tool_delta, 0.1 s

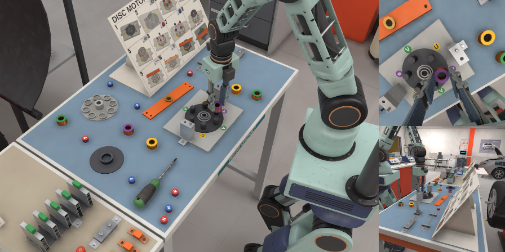R 100 973 976, 0 100 0, 82 0 57, 33. Base. Camera 1039, 1 75 67, 100 -1 0

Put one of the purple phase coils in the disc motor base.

R500500505500500500492
